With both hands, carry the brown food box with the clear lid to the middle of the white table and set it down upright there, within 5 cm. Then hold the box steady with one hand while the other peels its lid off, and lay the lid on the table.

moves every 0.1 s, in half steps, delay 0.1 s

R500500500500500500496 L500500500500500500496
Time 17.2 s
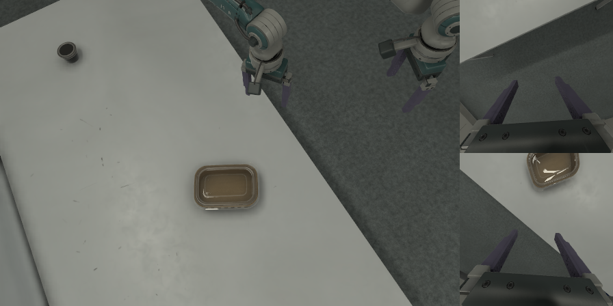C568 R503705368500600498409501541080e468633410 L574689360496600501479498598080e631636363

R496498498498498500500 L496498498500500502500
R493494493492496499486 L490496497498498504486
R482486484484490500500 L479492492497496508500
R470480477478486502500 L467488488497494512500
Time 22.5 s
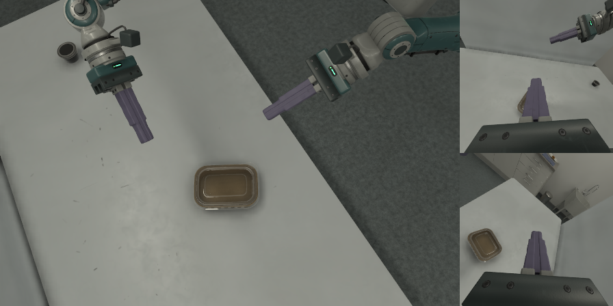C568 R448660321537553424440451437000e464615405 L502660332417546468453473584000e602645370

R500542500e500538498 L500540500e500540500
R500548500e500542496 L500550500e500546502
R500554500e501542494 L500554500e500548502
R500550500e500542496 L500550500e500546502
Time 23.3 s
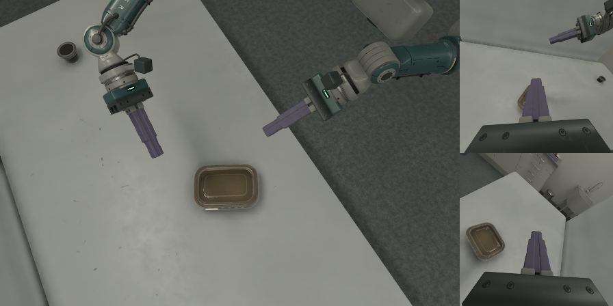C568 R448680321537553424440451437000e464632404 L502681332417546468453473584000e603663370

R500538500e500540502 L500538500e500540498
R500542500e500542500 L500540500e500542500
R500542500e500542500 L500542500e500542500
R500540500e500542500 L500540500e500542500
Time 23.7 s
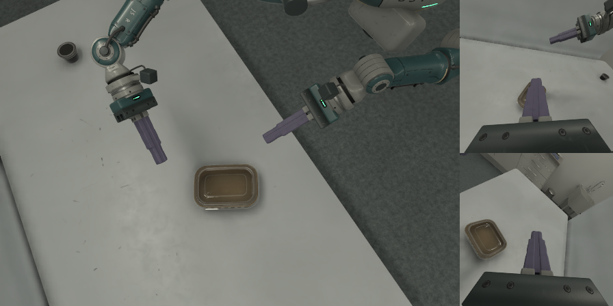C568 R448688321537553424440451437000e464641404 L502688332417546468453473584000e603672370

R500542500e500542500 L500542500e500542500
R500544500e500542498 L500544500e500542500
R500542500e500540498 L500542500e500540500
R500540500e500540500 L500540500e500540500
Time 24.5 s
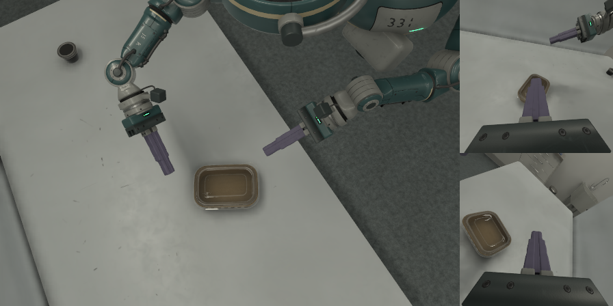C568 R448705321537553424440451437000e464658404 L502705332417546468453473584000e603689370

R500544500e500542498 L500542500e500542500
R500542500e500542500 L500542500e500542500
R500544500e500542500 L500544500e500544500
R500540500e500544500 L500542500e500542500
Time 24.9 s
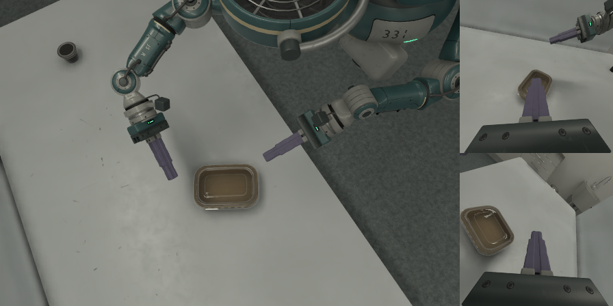C568 R448715321537553424440451437000e464667404 L502715332417546468453473584000e603698370

R500542500e500542500 L500542500e500542500
R498542500e500542500 L500540500e500542500
R500540500e500542500 L500540500e500542500
R500542500e500542500 L500542500e500542500
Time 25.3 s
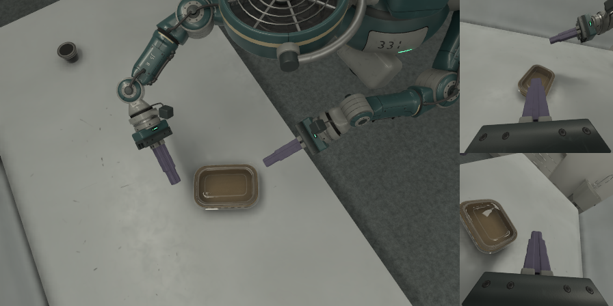C568 R448723321537553424440451437000e464676404 L502724332417546468453473584000e603707370

R500544500e500542500 L500544500e500542500
R500542500e500542500 L500542500e500542500
R500540500e500542500 L500540500e500542500
R500542500e500542500 L500540500e500542500
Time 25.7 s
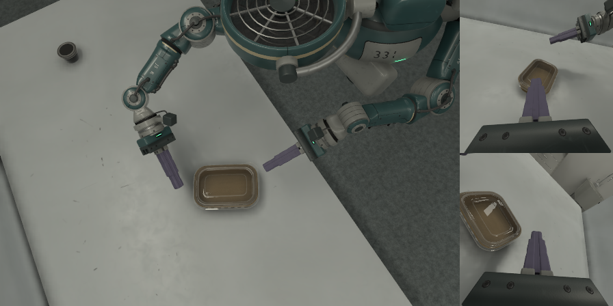C568 R448731321537553424440451437000e464684404 L502731332417546468453473584000e603715370

R500542500e500542500 L500540500e500542500
R500536500e500542502 L500538500e500540498
R500530500e499544506 L500530500e500538496
R500522500e500532504 L500522500e500526498
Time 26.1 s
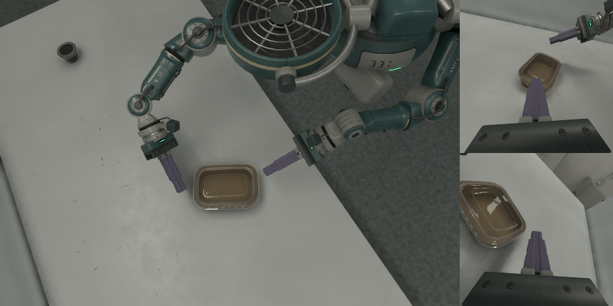C568 R448739321537553424440451437000e464693405 L502739332417546468453473584000e603724370

R500514500e500518502 L500514500e500516500
hold
hold
hold
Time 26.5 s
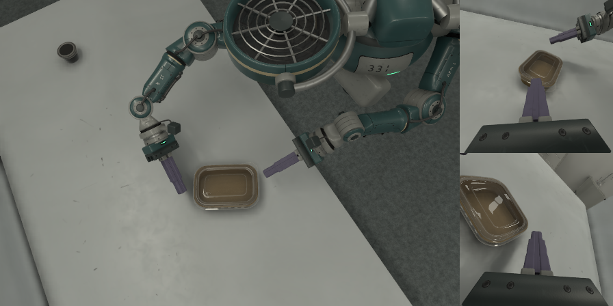C568 R448740321537553424440451437000e464696405 L502740332417546468453473584000e602726370

Le505492492
Le510478481
Le515468475
Le513460473
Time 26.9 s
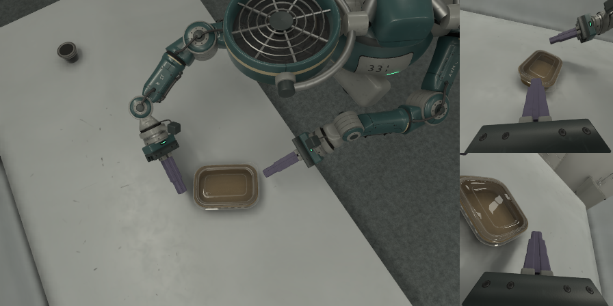C568 R448740321537553424440451437000e464696405 L502741332417546468453473584000e604722367

L500500500e511458475
R500508500 L500508500e508470485
R500520500 L500522500e502494496
R500540500 L498538500e499512506
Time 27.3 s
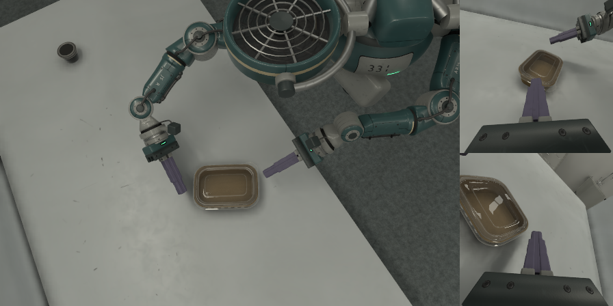C568 R448743321537553424440451437000e464695404 L502743332417546468453473584000e606716363

R498556500500502500500 L498556498
R502562500 L496560500500502500500
R508558503 L494558497
R512544503500500498500 L488544497
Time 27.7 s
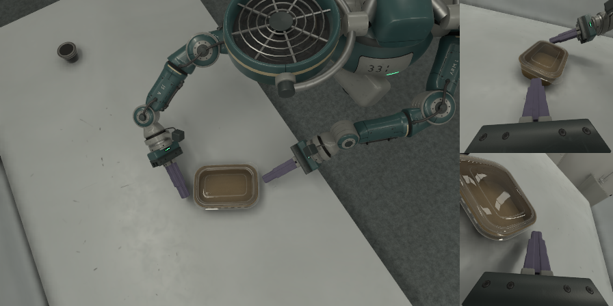C568 R449754321537553423439451437000e466698399 L501754332417546469454472584000e604721366

R516526504 L484526496
R518512504 L482512498
R518502504 L484504496
R516500504 L486500497
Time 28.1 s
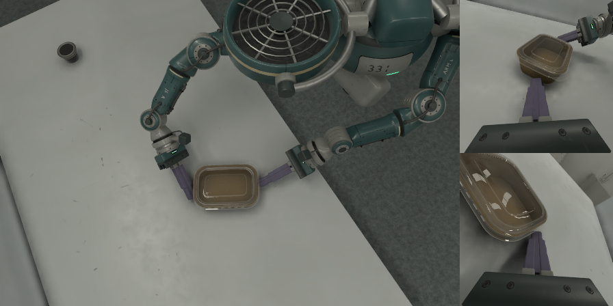C568 R453757322537553424439452437000e465698401 L497757331417546469454472584000e599721368

R512500501 L490500497
R510500501 L492500499
hold
hold
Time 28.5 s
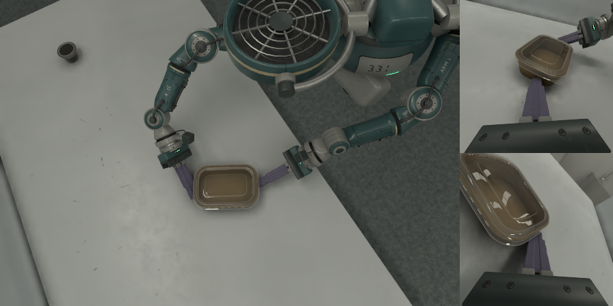C568 R453757322536553423439451438000e465698404 L496757331417546469454473584000e597720368

R506500501
hold
R506498501 L496496500
R506492501 L496492500
R508480501 L496480502
R508468501 L496466502
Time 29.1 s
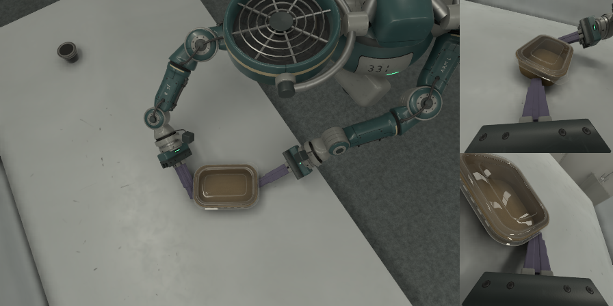C568 R453754322536553423439451438000e464698405 L496755331417546469453473584000e598719368

R508462501 L496460502
R506466501 L496464500
R506476501 L496476502
L496488502
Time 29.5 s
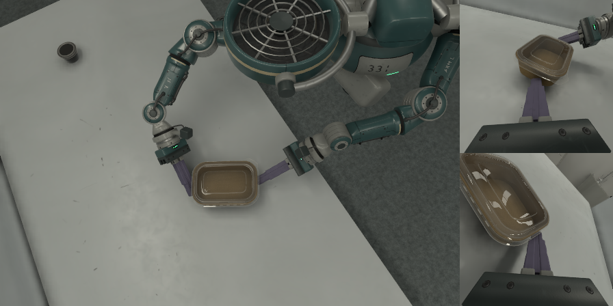C568 R453749322536553423439451438000e464698409 L496749331417546469453473584000e599717366

hold
hold
R508500505500500498500 L496498500
R509500509500502498500 L498498498
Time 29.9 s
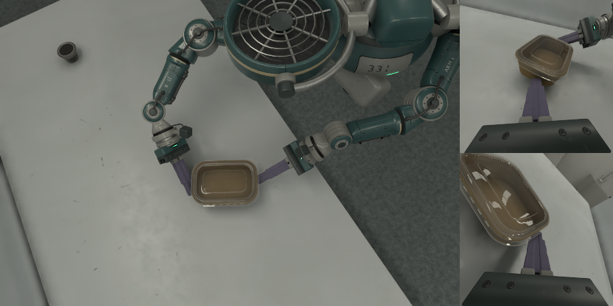C568 R453748322535553423438451439000e464699410 L496749330417546469453473584000e599717366

R510502515500506498500 L500498498500502502500
R512502519502510498500 L502498498500504502500
R511500525502514498500 L502498496500504502500
R513500532500518498500 L502500496500506500500
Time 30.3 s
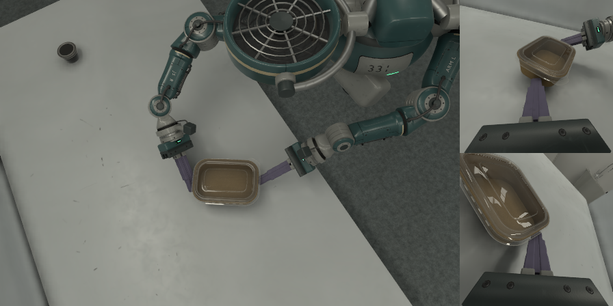C568 R454749327527553420432451445000e464701419 L498749329416546471455472585000e600716365

R514504536500520498500 L504504496500506500500
R518508536500522498500 L505506494500506502500
R519514532500518498500 L503512494500506502500
R517518528500516498500 L500516496500506500500
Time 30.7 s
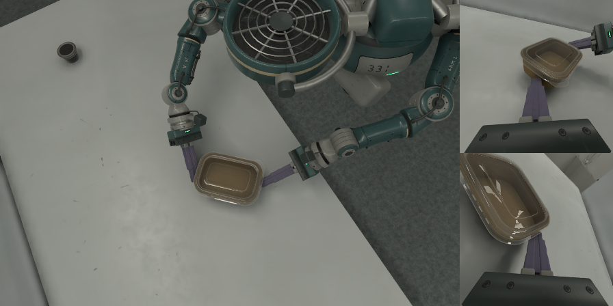C568 R455750333515553416425450456000e467701432 L499751328415546474458472586000e601715364

R514524522502512496500 L498520500
R512526517502508496500 L498522502500504502500
R511524509500504498500 L496522504
R510522503 L496520502
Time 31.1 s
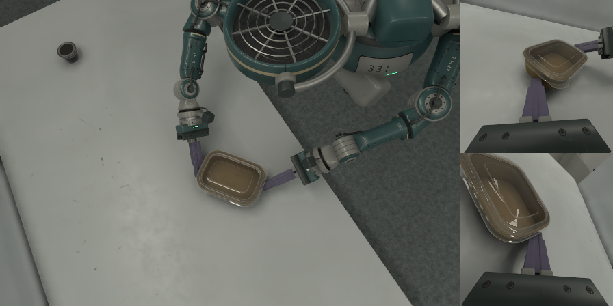C568 R457755337508553415422451462000e468700435 L500755327414545475460472587000e600716365

R508516501 L496516504
R508512501 L493508505
R506508499 L493504505
R506506499
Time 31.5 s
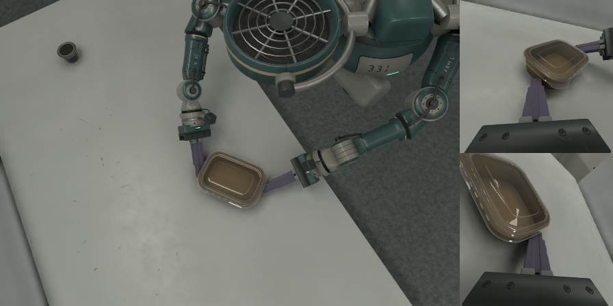C568 R457757337508552415422451462000e468702435 L500757327414545475460472587000e600718366

L495502506
hold
hold
R502502502 L500500504
R496500504 L506500501
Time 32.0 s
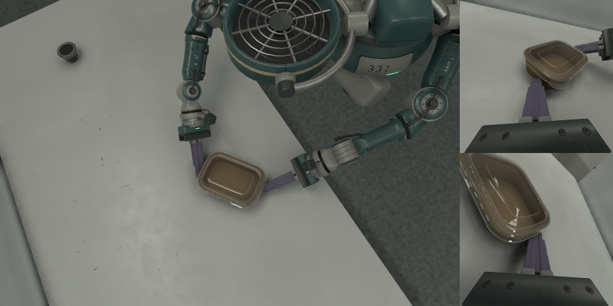C568 R457757337508552415422451462000e468702435 L500757327414545475460472587000e600718366

R487492509500496498500 L514498497504500500500
R477480512498496498500 L523494494508496503510
R475460511494490495500 L529492495515492510507
R481440510489484493500 L528490501523488514508
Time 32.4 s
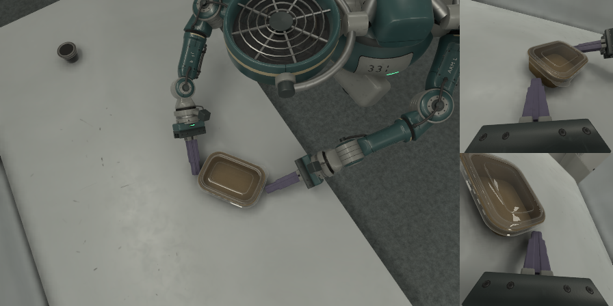C568 R453753339513551415422452460000e469704437 L504757326414544476459466585000e605718364

R493426507483476488500 L525488509532484519500
R510426505482470484500 L516486518538480524500
R532440503480464480500 L512486519541480527500
R552460505482460476500 L508488521543480527504
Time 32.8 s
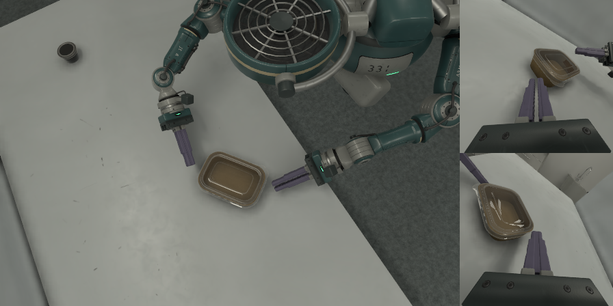C568 R454739340535538414426454450000e468707434 L508754329410536474457440567006e613725366

R572480508489458473500 L506490521543480527500
R587492511497460472500 L504490521541480527500
R599498515507470473500 L502492520541480527500
R599500515513482475500 L500494520539482526500
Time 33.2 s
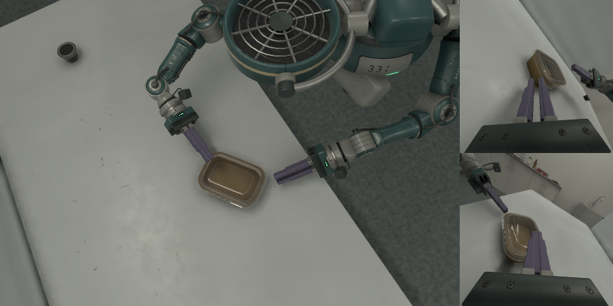C568 R472736342563525426434466433000e467708429 L509752333408527471463416538009e614737375

R565502511510492485500e508506521 L499496514526488517500
R526502505505498494500e509516513 L500500504509496507505
Re508522505
R522500500506508497500 L498500502509496507500
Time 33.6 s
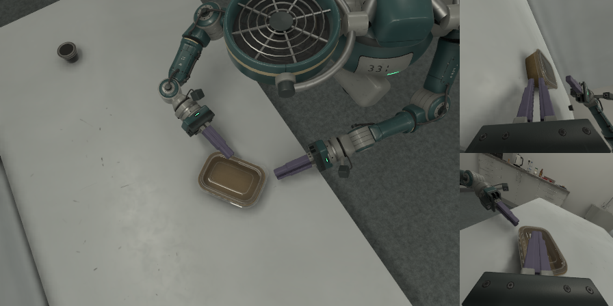C568 R480736343566524429434474430000e469711432 L509751335408523469468409526014e614740379

R558502506513520489500 L495498512524490517500
R581504513518532486500 L494498519534486522500
R581504515519542488500 L494498519534486524500
R569510509519546490500 L495498514528488519500e488516535
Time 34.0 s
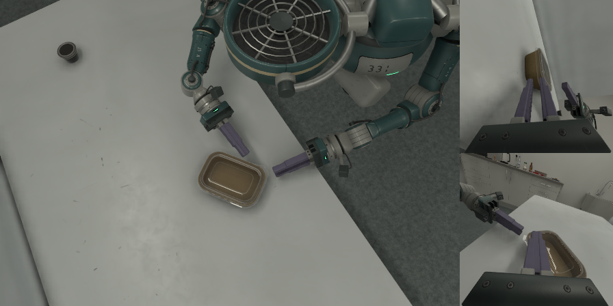C568 R494737345553528420419487442000e475708446 L508751338408517466480402505014e611745387

R551522507517544492500 L495498510519492514500e494508521
R534538506513538491500 L498498504511496509500e497504512
R518554502511532493500 L500500500
R508562501509526495500
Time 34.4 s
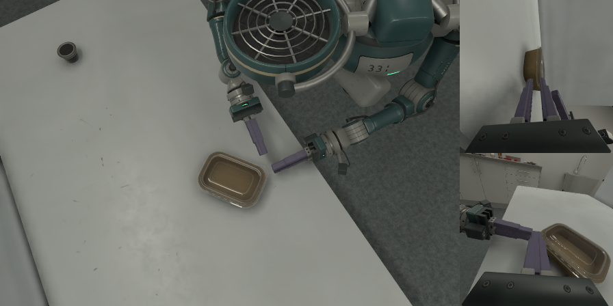C568 R502746346528535411405498469000e476702450 L507751339408514464487401495014e610746390

R502562500506522497500
R494558501508518499500e490518481
R492546501508514501500e467482454
R500522500502506498500e460464443
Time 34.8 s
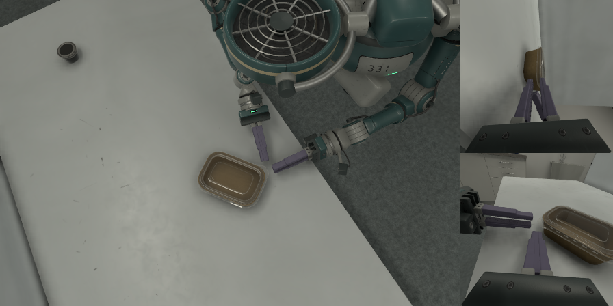C568 R501756346518539410402499480000e474704445 L507751339408514464487401495014e610747390

R506502499e476474465
Re493492489
R502498500
hold
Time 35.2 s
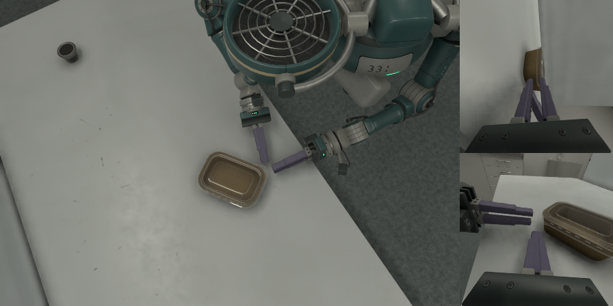C568 R502756346519538409402501480000e471701441 L507751339408514464487401495014e610747390

hold
L492500499
L486502497
L480502496500498500500
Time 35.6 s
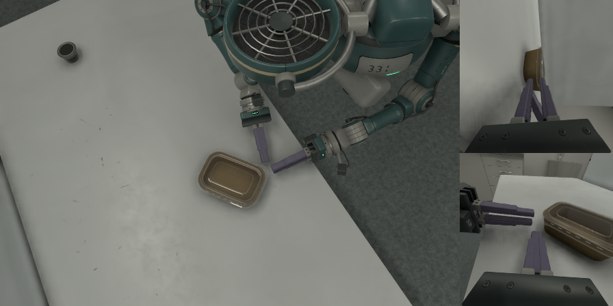C568 R502756346519538409402500480000e470701441 L506751339408514464487401495014e608746389

L481502494
L483500494
L487500493
L488500495
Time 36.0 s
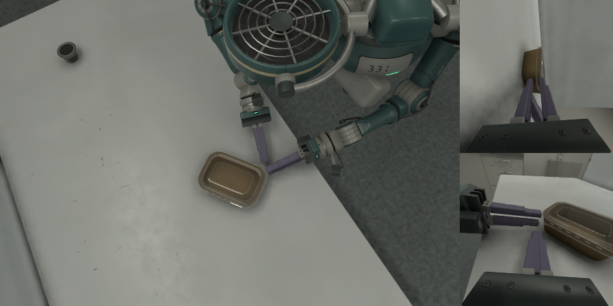C568 R502756346519538409402500480000e471701441 L502751337408514463487401495014e605744388

L492502497500500500486
L496500498
L498498498
L498496500
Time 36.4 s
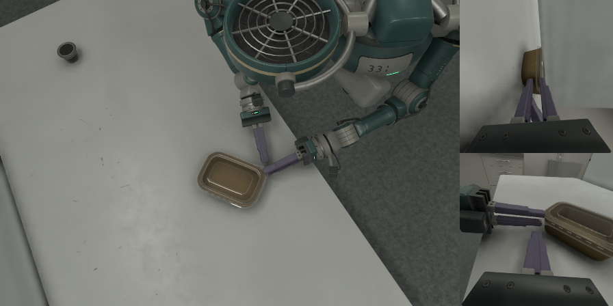C568 R502756346519538409402500480000e471701441 L501751337408514463487401495010e604744388

L500496500
L500494500498500504500
L500498500497500506500
L502498502497500508500
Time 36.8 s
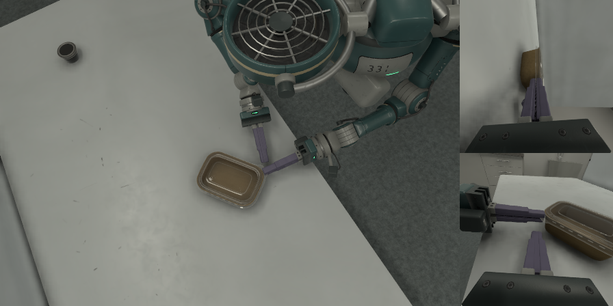C568 R502756346519538409402500480000e470701441 L501749337408510462491401496000e604743387

L502496500497500510500
hold
hold
hold
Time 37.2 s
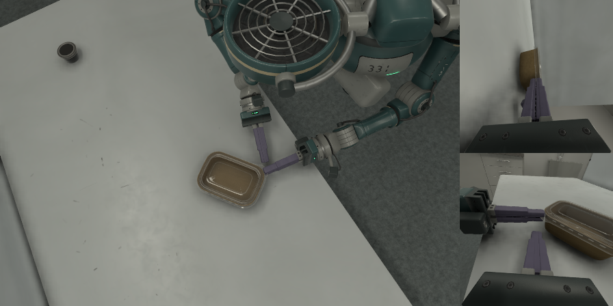C568 R502756346519538409402500480000e470701441 L501749337408505462495400498000e605743385

R501500492
R502500482
R501498470498498500500e480494458
R500496464e480492446
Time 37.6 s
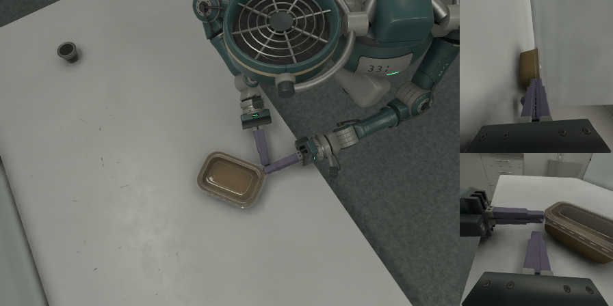C568 R503756343519537409402500479000e468701436 L501749337408506462495400498000e605743385

R500496466e481490448
R497498476e490494465 L500500500
R492498485e496496485
R489500493500500502500e499496494
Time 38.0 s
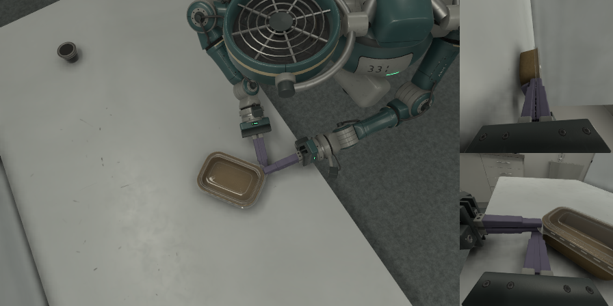C568 R502755337520537409402500479000e466699429 L501749337408506462495400497000e605743386

R490500497e498494496
R492500497e498494496
R492500497e498496496
hold
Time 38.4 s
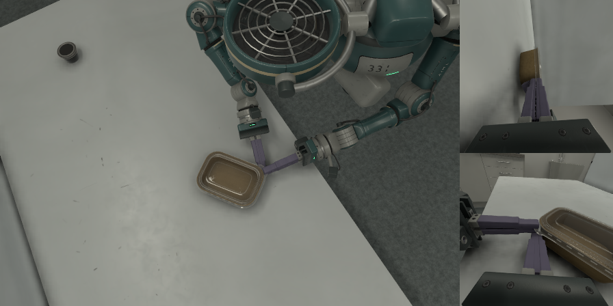C568 R501755337520537409402500478000e465698428 L501749337408506462495400498000e605743385

hold
hold
R494502499 L504498500
R492504497
R490504497e499498490 L506496503
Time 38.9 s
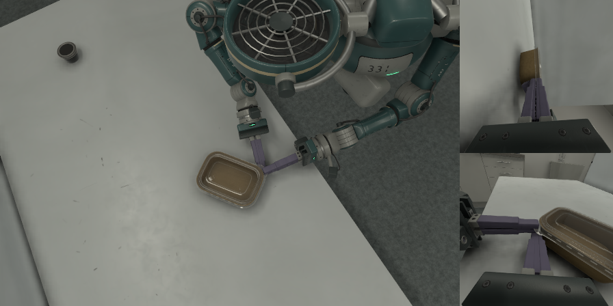C568 R501755337520537409402500478000e465698428 L501749337408506462495400497000e605743385

R488506497e497494490 L506494503
Re497494490 L506492503
R486508497 L506490503
hold
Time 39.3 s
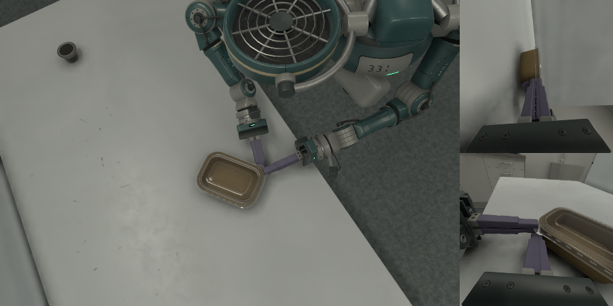C568 R501755337521536409403500477000e465697426 L501749337408507462494400497000e605743386

hold
R486508497
R484508496e497496488 L508488503
Re497494486
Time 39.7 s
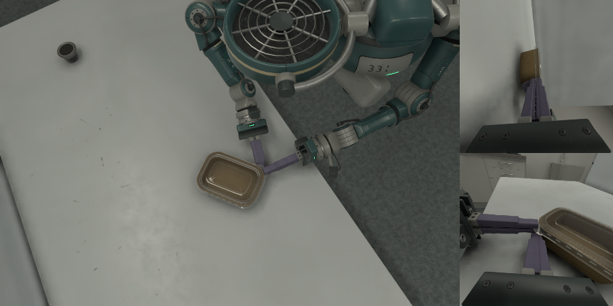C568 R501755337521536409403500477000e465697426 L501749337408507462493400497000e605743386

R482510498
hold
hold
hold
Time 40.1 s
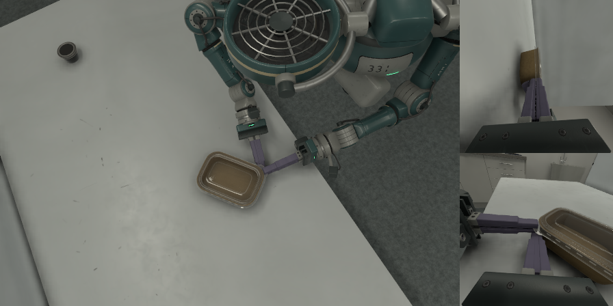C568 R501755337522536409403499476000e465696425 L501749337408507462493400497000e605743386

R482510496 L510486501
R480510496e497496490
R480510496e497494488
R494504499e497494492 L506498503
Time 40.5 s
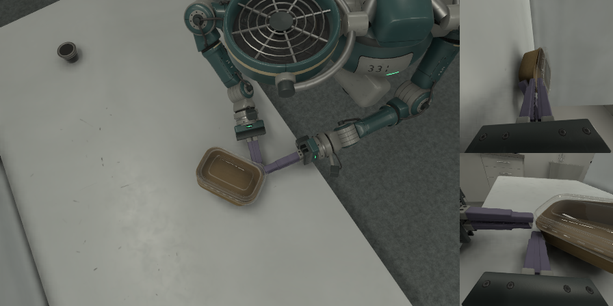C568 R498756336520537409402499478000e464695424 L502747337408506462495400498004e606744387

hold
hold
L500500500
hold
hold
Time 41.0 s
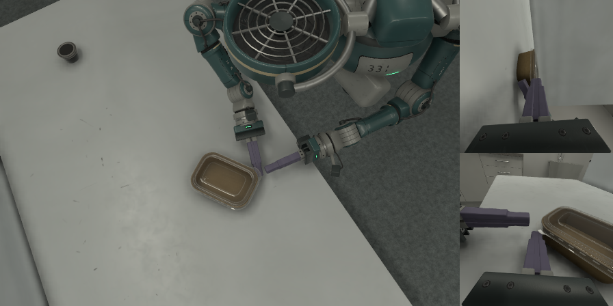C568 R498757336519537409402499479000e464695423 L502747337408506462495400497000e606744387

R500500504 L498502500500502498513
R499502506 L496506500
R499502508e500496500 L494510497500504496500
R497502508e500494498 L494510497503504494500
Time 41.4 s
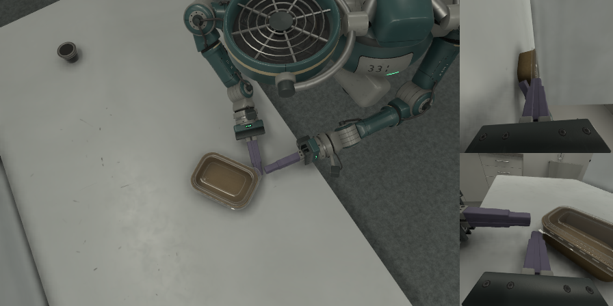C568 R498757338519537409402499479000e464695424 L501748337407508464493400497005e606743385

R497502506e500496500 L496510498503504494500
R500502504e500498498 L496508500500504496500
L496504498
L494500497
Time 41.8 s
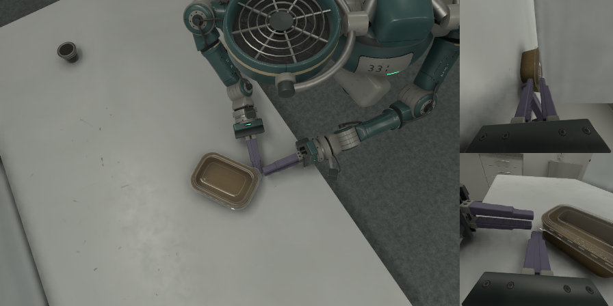C568 R498757338519537409402499479000e464694423 L501750337406510466490401497013e606740382

L490500497
L486500497
L485500494
L486500495
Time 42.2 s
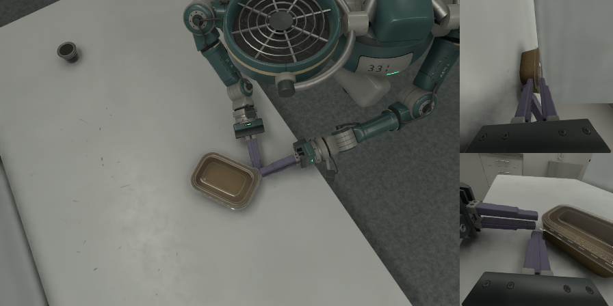C568 R498757338519537409402499479000e464694423 L498750336406510466490401497013e604738380

L490500497
L492500497
hold
hold
